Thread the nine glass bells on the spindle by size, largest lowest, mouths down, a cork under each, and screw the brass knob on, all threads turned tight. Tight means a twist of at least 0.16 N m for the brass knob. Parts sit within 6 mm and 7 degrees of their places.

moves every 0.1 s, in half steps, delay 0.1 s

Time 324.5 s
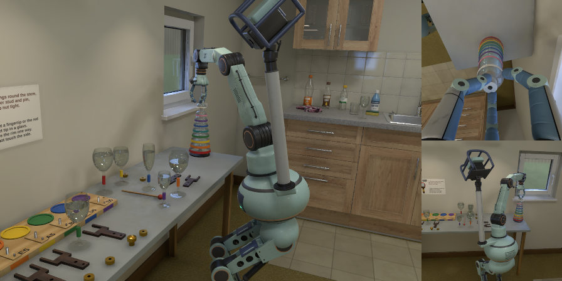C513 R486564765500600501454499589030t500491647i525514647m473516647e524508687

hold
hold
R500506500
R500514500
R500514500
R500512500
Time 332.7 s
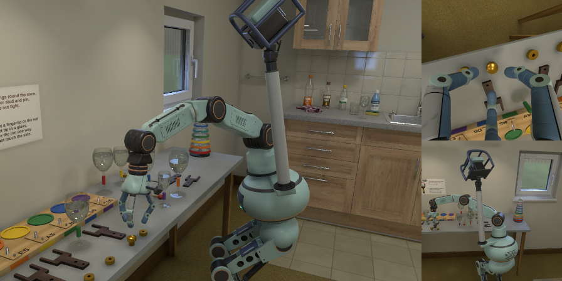C513 R442627508494598484411487456050t500467647i529516647m472516646e499548586

R496546493
R496540493
R497534494
R499524496
R499516499
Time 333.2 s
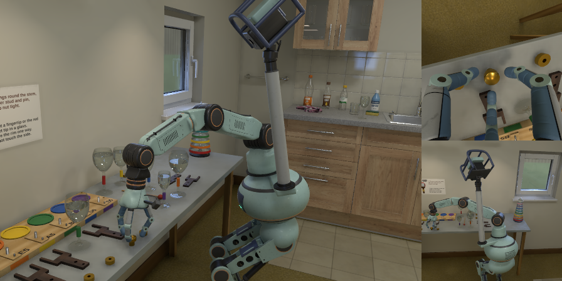C513 R441637507494598484411487456050t500467647i529516647m472516646e498555583

R499508499
hold
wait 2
Rt500512500i490494500m510494500
hold
Rt500512500i489494500m510494500
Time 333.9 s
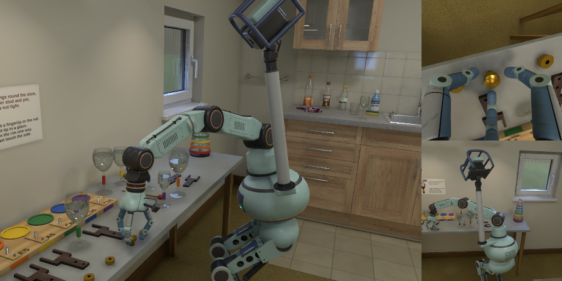C513 R441639506494598484411487456047t500469647i528516647m473516647e497557583

Rt500503499i497499499m503499499
Rt500505498i494497497m506497497
Rt500509495i488493493m511494494
Rt500513494i483490491m516491491
Rt500510496i488492494m512493494
